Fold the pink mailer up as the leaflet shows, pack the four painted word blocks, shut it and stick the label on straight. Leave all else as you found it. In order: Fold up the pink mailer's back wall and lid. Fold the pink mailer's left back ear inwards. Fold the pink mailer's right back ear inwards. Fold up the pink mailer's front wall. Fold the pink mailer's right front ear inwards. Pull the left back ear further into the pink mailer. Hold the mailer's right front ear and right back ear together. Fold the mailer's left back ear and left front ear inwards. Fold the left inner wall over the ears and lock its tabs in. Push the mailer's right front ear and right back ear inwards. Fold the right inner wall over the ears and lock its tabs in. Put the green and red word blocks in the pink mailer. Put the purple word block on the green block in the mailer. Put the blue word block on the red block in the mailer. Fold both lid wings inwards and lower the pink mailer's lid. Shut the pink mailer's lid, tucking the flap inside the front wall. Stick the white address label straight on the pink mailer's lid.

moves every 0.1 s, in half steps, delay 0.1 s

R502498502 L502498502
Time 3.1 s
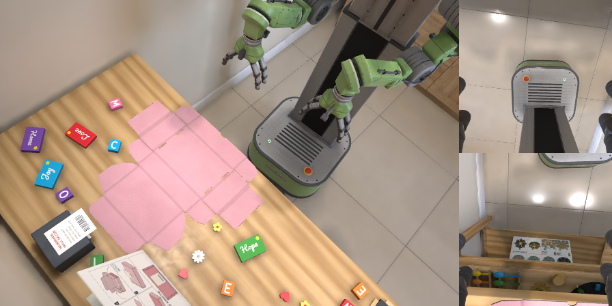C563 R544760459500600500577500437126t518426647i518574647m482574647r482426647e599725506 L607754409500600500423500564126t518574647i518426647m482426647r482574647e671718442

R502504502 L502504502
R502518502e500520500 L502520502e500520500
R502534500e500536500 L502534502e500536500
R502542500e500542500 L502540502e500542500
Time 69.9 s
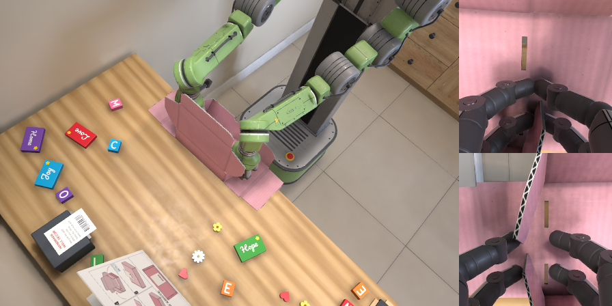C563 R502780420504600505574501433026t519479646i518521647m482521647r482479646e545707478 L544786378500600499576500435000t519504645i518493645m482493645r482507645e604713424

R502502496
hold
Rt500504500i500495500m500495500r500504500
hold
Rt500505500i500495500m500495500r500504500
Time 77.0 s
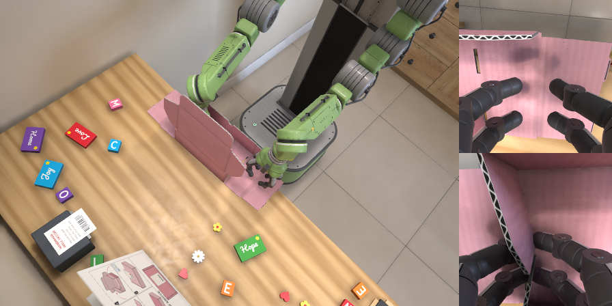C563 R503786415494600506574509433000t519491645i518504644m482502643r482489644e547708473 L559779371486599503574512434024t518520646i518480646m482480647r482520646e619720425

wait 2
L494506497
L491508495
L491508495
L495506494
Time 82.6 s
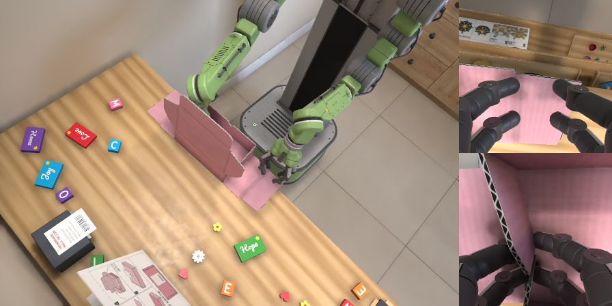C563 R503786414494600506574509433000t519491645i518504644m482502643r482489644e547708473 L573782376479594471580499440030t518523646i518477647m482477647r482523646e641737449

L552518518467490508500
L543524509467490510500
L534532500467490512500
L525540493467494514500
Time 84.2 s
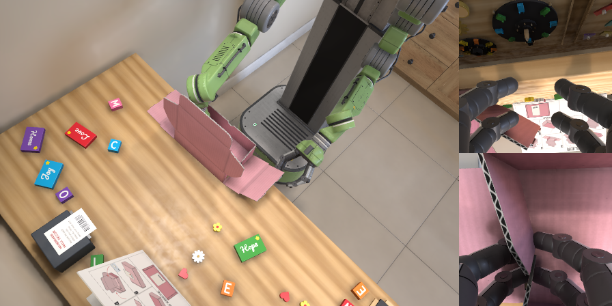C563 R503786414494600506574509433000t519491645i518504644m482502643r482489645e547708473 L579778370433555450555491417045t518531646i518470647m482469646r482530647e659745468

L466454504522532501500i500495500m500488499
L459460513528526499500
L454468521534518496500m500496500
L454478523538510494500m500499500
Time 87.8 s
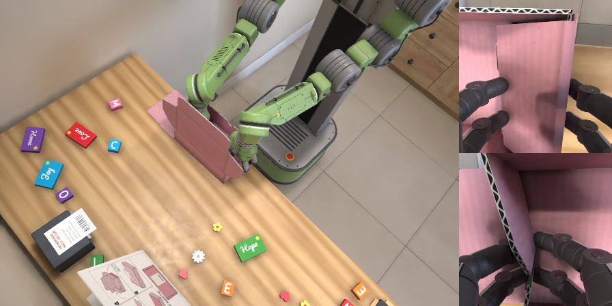C563 R503786414494600505574508433000t518492645i518504645m482502643r482489645e548709475 L538778383495600504574506433048t518532646i518468646m482468646r482532646e603711426

Re498510500 L506520497493500493500i500507499e488496499
L506516497496500496500t500495499i500506499m500507499r500492498
L506514497t500493499i500508499m500509499r500489498
L506514497t500492498i500510498m500510498r500489498
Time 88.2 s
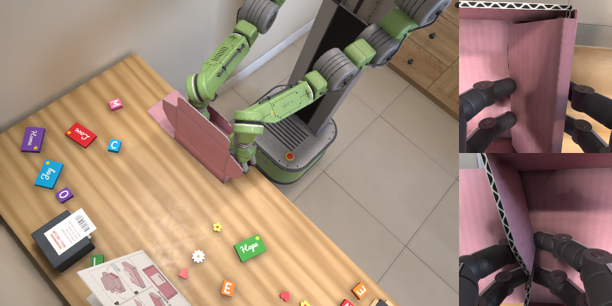C563 R503786414494600505574508433000t518492645i518504645m482502643r482489645e548710475 L539782381500600500574500433032t518525645i518477645m482476645r482525645e602710426

L506512497t500492499i500510498m500510498r500488498
L506508497502500504500t500492498i500510498m500510497r500487497
L506504497507500505500t500492499i500509498m500510498r500486497
L504502500507500507500t500491498i500510497m500510497r500486496
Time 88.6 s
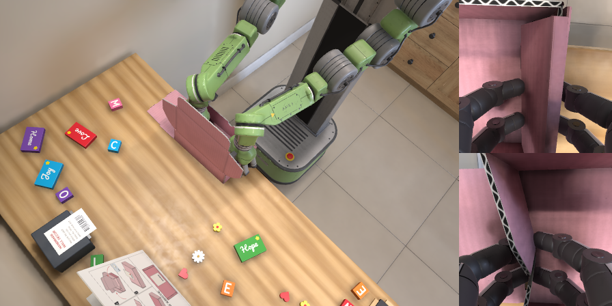C563 R503786414494600505574508433000t518492645i518504645m482502643r482489645e548710475 L540784380499600500574501433018t518519644i518485644m482484644r482518644e604711425

L504500500507500509500t500491498i500510497m500510497r500486496
L502500502509500509500t500491498i500510497m500511497r500485496
L500500502509500509500t500490497i500510497m500510497r500484495
L500498502509502509500t500491497i500510496m500510496r500484494
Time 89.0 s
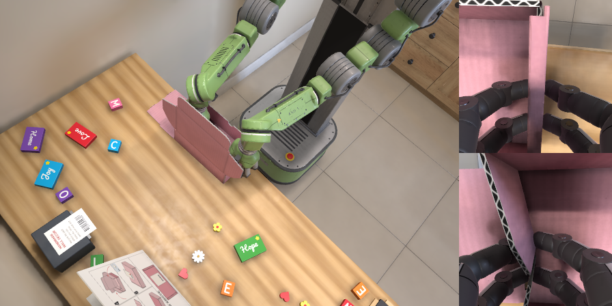C563 R503786414494600505574508433000t518492645i518504645m482502643r482489645e548710475 L541784380494600506574508433005t518513644i518491643m482491643r482512643e606712424

L500498502509502509500t500490496i500512495m500512495r500483493
L500498500509500509500t500490496i500513494m500514494r500482493
L502498500507500509500t500489496i500515493m500515493r500481492
L500498502505500507500t500489495i500517491m500517491r500481491
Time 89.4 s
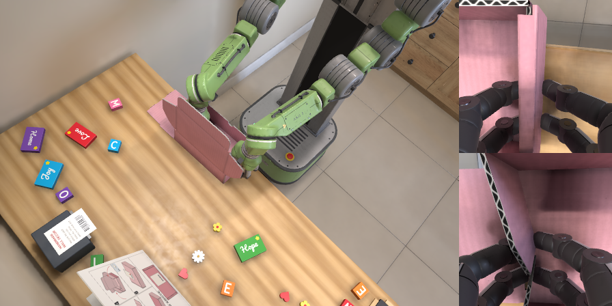C563 R503786414494600505574508433000t518492645i518504645m482502643r482489645e548710475 L542784379487599511573517434004t518511644i518490644m482490644r482510643e608713422

Lt500489494i500518490m500519490r500480490
Lt500488494i500520489m500520489r500479489
Lt500487494i500521489m500521489r500478489
Rt500522489i500471482m500477486r500528485 L498498502500500500500t500487493i500522488m500522488r500477488
Rt500520490i500474484m500480488r500525487 L498502504495500494500t500489495i500519490m500519490r500480491
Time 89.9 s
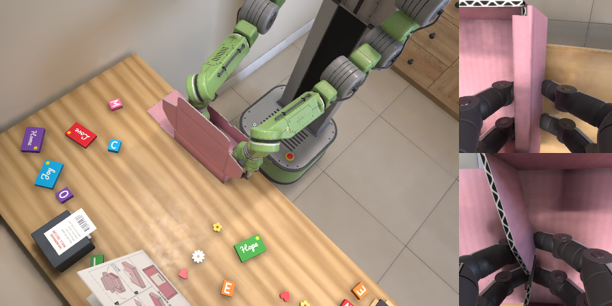C563 R503786414494600505574508433000t518492645i518504645m482502643r482489645e548710475 L542784379486598512573518434004t518511644i518491643m482490644r482510643e608713422

Rt500518491i500476486m500482490r500523489 L496506504488500487500t500490496i500516492m500517492r500483492
Rt501517492i500478487m500484491r500521490 L497510506484500484500t500492496i500514493m500515492r500484493
Rt501516493i500479489m500485492r500520491 L497514506484500482500t500493497i500513494m500513494r500486494
Rt501515493i500480489r500519492 L496520504486502483500i500511495m500512494r500486494
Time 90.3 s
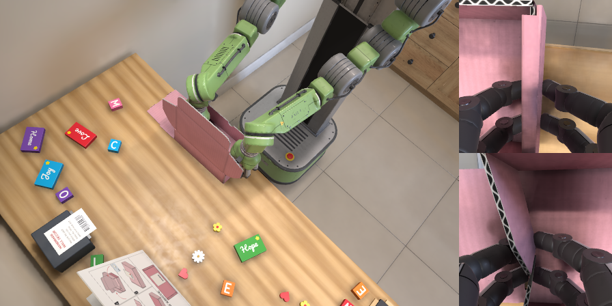C563 R503786414494600505574508433000t518492646i518505645m482502643r482489645e548710475 L542784379495600503574506433004t518511644i518491643m482491643r482511643e605712425

Rm500486493 L498526504488500483500t500493497i500510496m500510496r500487495
Rt500514493i500481490r500518492 L498530504488500485500m500510496
Rm500487493 L500534504488500485500i500509497
L500534504
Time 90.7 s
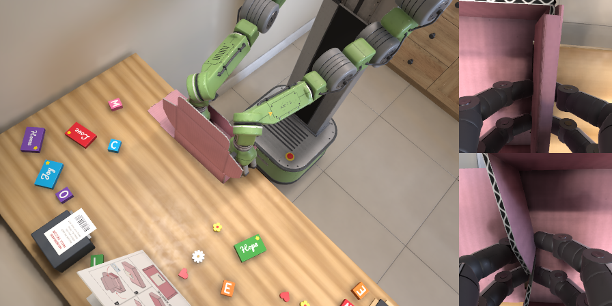C563 R503786415494600505574508433000t518492646i518505645m482502643r482488645e548710475 L541784379506600493574491433004t518512644i518492642m482492642r482512644e600710426

L502530504
Lt500492497i500507498m500508498r500486495
Ri500482490r500517492
hold
L504524504
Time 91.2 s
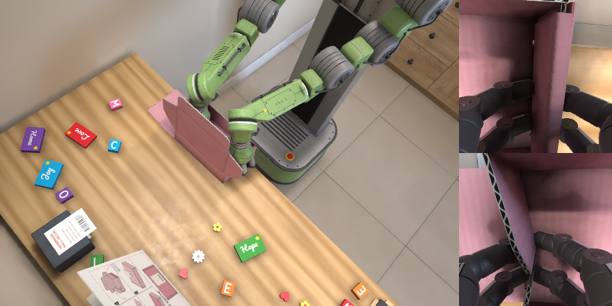C563 R503786415494600505574508433000t518492646i518505645m482502643r482488645e548710475 L541785379508599491573488433004t519513644i518493642m482492642r482512644e599710427

Re500502502 L504514504509500505500e512516497
L504502502513502511500
R504508502500504498500 L500502496511506509500
R504506504500508498500 L493504493507508505500t500494498i500506497m500506497r500490496
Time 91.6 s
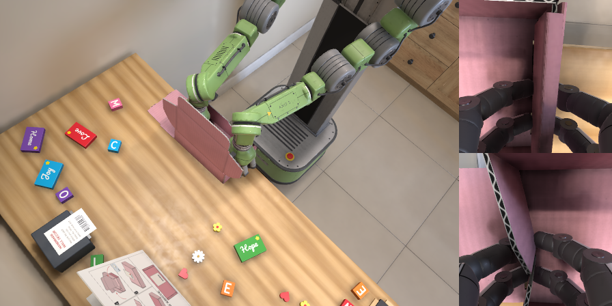C563 R503786414495600505572507431000t518492646i518505645m482502643r482488645e548710475 L541785379503600496572496431004t519512644i518492643m482492643r482512644e602712426

R502506504500508500500 L493504495502506502500t500499499i500503499m500503499r500497499
Lt500501500i500500499m500500499r500501500
R504506504 Lt500502500i500499500m500499500r500501500
Lt500502500i500498500m500498500r500501500
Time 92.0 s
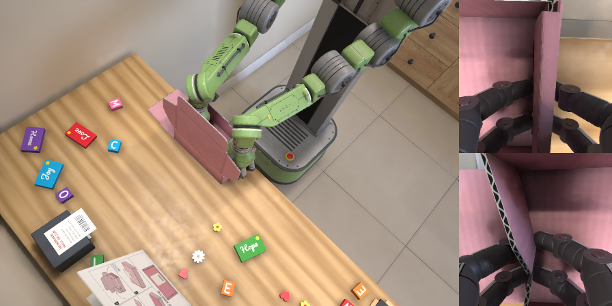C563 R503786414494600505571508430000t518492646i518505645m482502643r482488645e548710475 L540785378502600497571496430007t519515644i518491642m482491642r482514644e601711425

Lt500502500i500498500m500497500r500501500
Lt500506500i500492501m500492501r500506500
Lt500512501i500482503m500482503r500514501
Lt500511502i500478504m500479504r500514502
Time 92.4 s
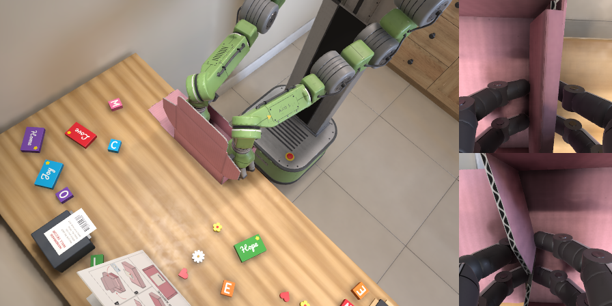C563 R503786414494600505571508430000t518492646i518505645m482502643r482488645e548710475 L540785378502600497571496429024t519522645i518482644m482482644r482521645e601711425

Lt500507502i500480503m500480503r500509502
Rm499488494r499517493 Lt500503501i500486501m500486502
Lt500502500i500498500r500501500
Li500503500m500497500
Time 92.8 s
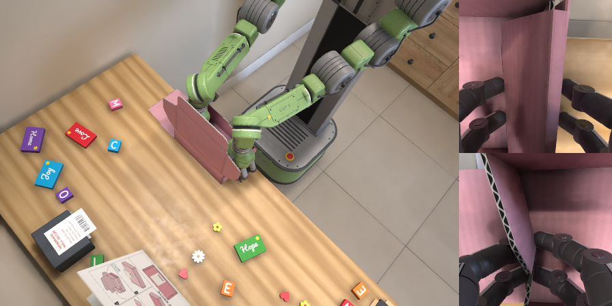C563 R503786414494600505571508430000t518492646i518505645m482502643r482488645e548710475 L540785378502600497571496429050t519529646i518463647m482462647r482530647e601711425

Lt500501500i500507500m500501500
Li500507500m500503500
Li500508500m500504500
Lm500505500
Lt500498500i500502500m500502500r500497500
L504498500502500500500t500495500i500500499m500500499r500495500
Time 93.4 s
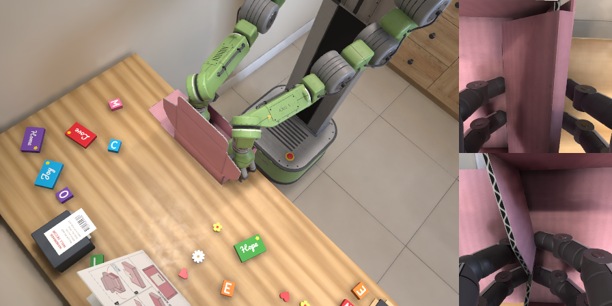C563 R503786414494600505571508430000t518492646i518505645m482502643r482488645e548710475 L540785378502600497571497430046t519530646i518467647m482465647r482529646e601711425

L504496502
L502494502502500502500t500495500r500495500
L502494504t500496500i500501500r500495500
L504494502502500502500t500496500i500501500m500500501r500495500
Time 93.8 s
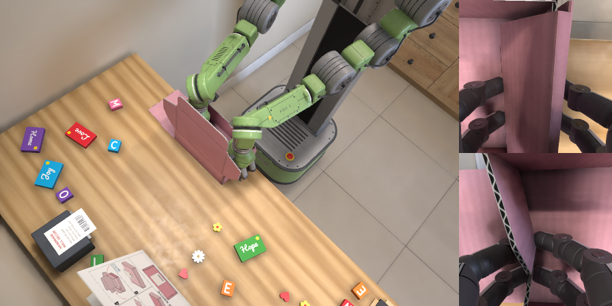C563 R503786414494600505571508430000t518492646i518505645m482502643r482488645e548710475 L540785379502600499571498430042t519523646i518464647m482463646r482523646e601711424

L504494502t500496500i500501500r500495500
L504494502502500502500t500496500i500501500r500495500
L502494504502500502500t500496500i500501499r500495500
L504496502504500504500t500496500i500501499m500501499r500495500
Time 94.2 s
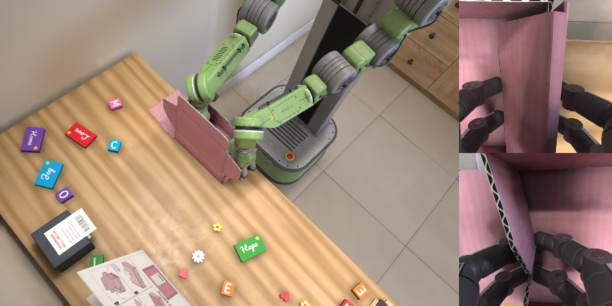C563 R503786414495600505571508430000t518492646i518505645m482502643r482488645e548710475 L540784379500600500571500430039t519518647i518462647m482462647r482518647e602711424

L504496502507500505500t500498500i500501500r500501500
L504496500507500507500t500492497i500516497m500516497r500487495
L504496500507500507500t500484492i500531492m500531492r500475488
L504498500507500507500t500477488i500540486m500539487r500466481
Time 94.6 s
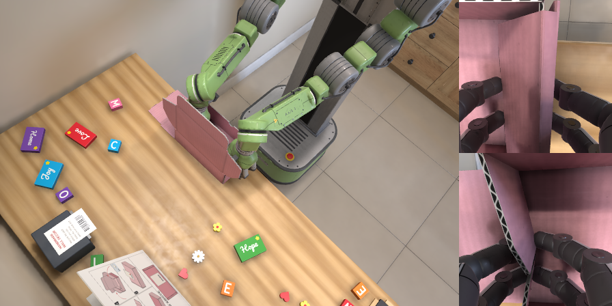C563 R503786414494600506571508430000t518491646i518505645m482502643r482488645e548710475 L541783378496600505571506430011t519508643i518481643m482481643r482508643e604711423

L500498502509500509500i500524491m500523492r500471483
R504508504500500498500 L500498502509500509500t500484493i500516494m500515495r500474486
L500496502509500509500t500485494
L500496502509502509500i500518494m500517494
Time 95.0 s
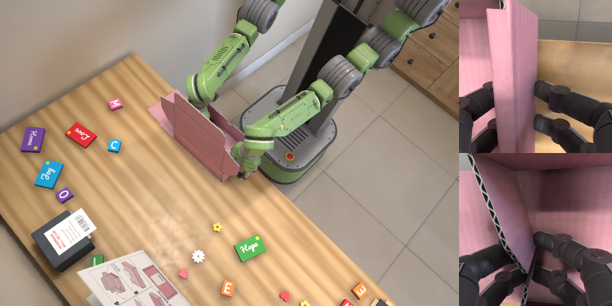C563 R503786414495600506571508430000t518491646i518505645m482502643r482488645e548710475 L542783378490599511571515431004t519503642i518483643m482483643r482503642e606712421

L500496504507502509500i500519492m500518493
Lm500519492
L498498504
L498498504502500502500
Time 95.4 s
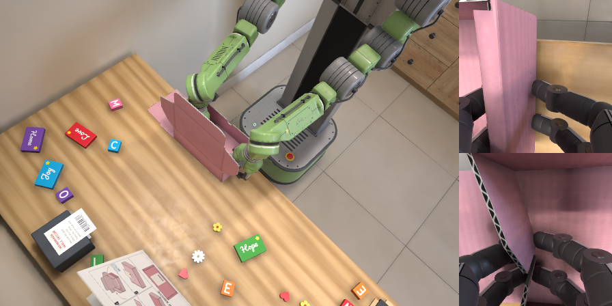C563 R503786415495600506571508430000t518491646i518505645m482502643r482488645e548710475 L542783377487598513570518431003t519502642i518483644m482483644r482503642e607712421

hold
hold
L497508506489502489500
L495516509479502478500
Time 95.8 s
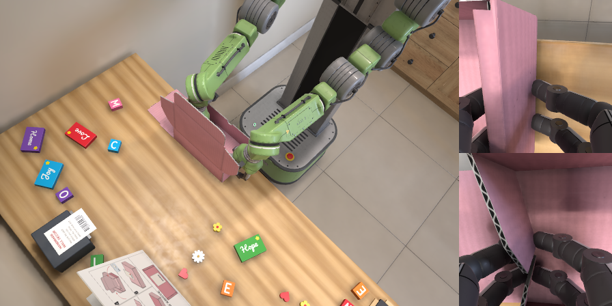C563 R503786414495600506571508430000t518491646i518505645m482502643r482488645e548710475 L542784377489599511570515430003t519502642i518483643m482483644r482502642e607712421

L493514509480500480500
R504506504 L495508509485500488500
L495506509489500489500
L497508508491500489500
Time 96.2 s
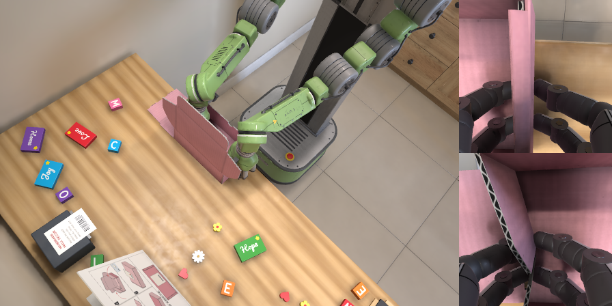C563 R503786415494600506571508430000t518491646i518505645m482502643r482488645e548710475 L542786378502600499571497430003t519503643i518484642m482484643r482503643e602712424

L497512508491500489500
L497514508491502491500
L497514506493502495500t500486491i500518493m500516494r500475484
hold
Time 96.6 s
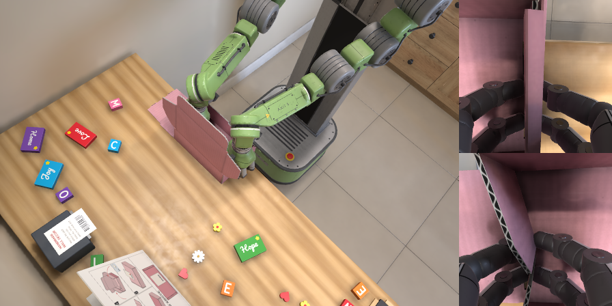C563 R503786415494600505571508430000t518491646i518505645m482502643r482488645e548710475 L541786378507600493571490430003t519504643i518484642m482485642r482504643e600711425

L499514506500500498500
hold
hold
L499512506502500500500t500489494i500513496m500512496r500480489
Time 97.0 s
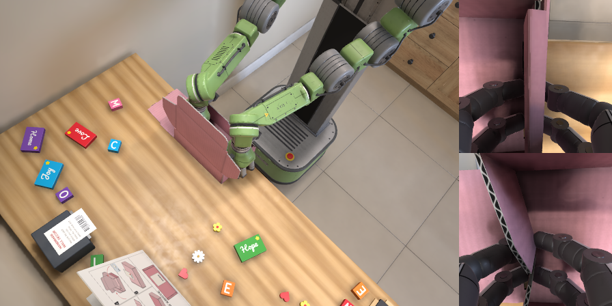C563 R503786415494600505571508430000t518491646i518505645m482502643r482488645e548710475 L541786378507599493571490430003t519504643i518484642m482485642r482504643e600711425

L501508506502500502500t500496498i500505499m500504499r500493497
L501504506502500502500t500501500i500499500m500499500r500501500
L501500506504498502500t500501500
L500498504504498504500t500501499i500498500m500498500r500501499
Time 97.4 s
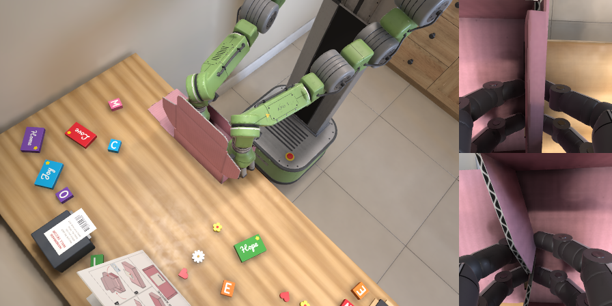C563 R503786415495600506571508430000t518491646i518505645m482502643r482488645e548710475 L541786378506600495571492430007t519507644i518483642m482483642r482507644e600711425

L502494504503500506500t500501499i500498500m500498500r500501499
L502488504491500513500t500501499i500498500m500498500
L504482502480500522500i500498500m500498500
L506482503475502527500
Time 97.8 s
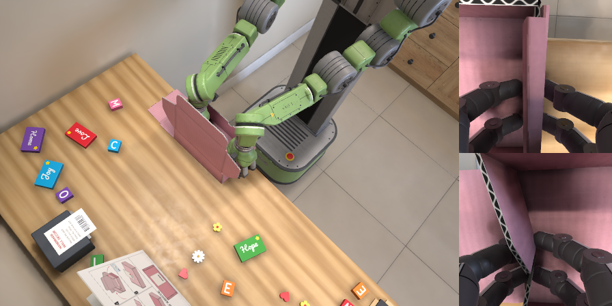C563 R503786415495600506571508430000t518491646i518505645m482502643r482488645e548710475 L541784378496599490572495431013t519509643i518480643m482480643r482509644e607717429

L506480503475502527500
L504482504475500527500t500499500
L504484504473500527500i500502500m500501500
L504484504473502527500
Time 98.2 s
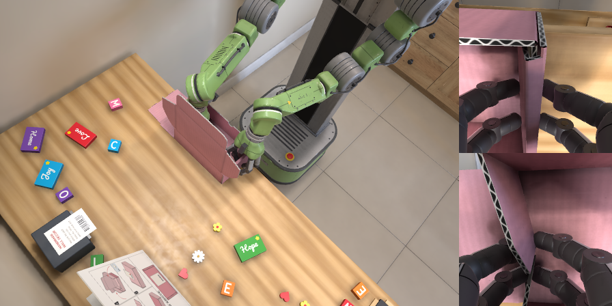C563 R503786414495600506571508430000t518491646i518505645m482502643r482488645e548710475 L542779378475592469572497431014t519509643i518478643m482479643r482509644e620728439

L504484502475502529500r500498500
L504484502475500529500i500504499m500501500
L504484502473500527500m500501500
L504484502473502527500i500505498
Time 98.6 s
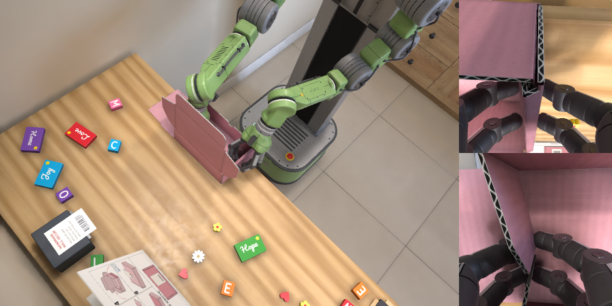C563 R503786414495600505571507430000t518491646i518505645m482502643r482488645e548710475 L542776378459580456572498431014t519509643i518478643m482480643r482508644e631736448

L504484502473502527500t500499499m500502499r500499499
L504486502473500529500i500505498m500503499
L504486504475500527500t500504503i500495503m500496504r500505502
L502492504484502518500t500507504i500493504m500497505r500506504
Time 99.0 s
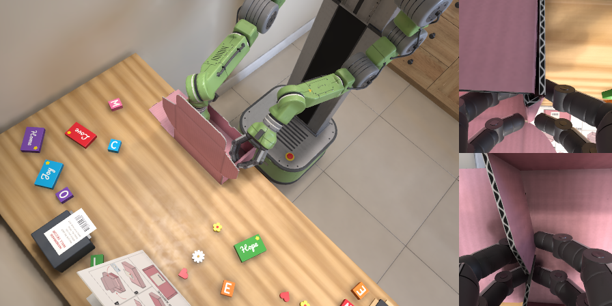C563 R503786414495600505571507430000t518492646i518505645m482502643r482488645e548710475 L542773378445561443572500430016t519510644i518478644m482481643r482508644e641742455

Rt501514493i499481490m499488494r499517493 Lm500498503r500506503
L498500502m500503501
L498500504m500505500
L498500504m500505500
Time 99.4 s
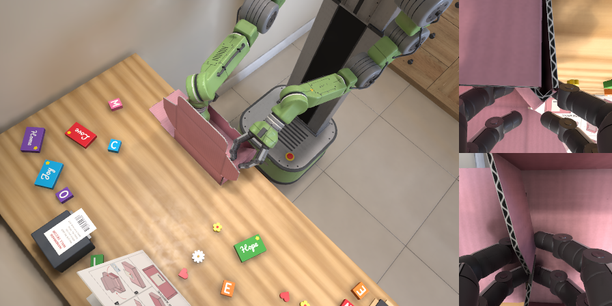C563 R503786414495600505571508430000t519492646i518505645m482502644r482488645e548710475 L542772378443558442571500430027t519515647i518472647m482481647r482514647e643743455

L498500504m500505500
Lm500505500
Lm500505500
Lm500505500
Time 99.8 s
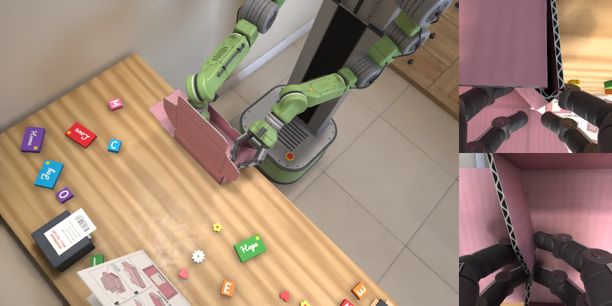C563 R503786414495600505571508430000t519492646i518505645m482502644r482488645e548710475 L541772378443558442571500430028t519516647i518472647m482487647r482514647e643743455

Lm500505500
Lm500505500
Lm500506500
Lt500495498i500506499m500506498r500494498
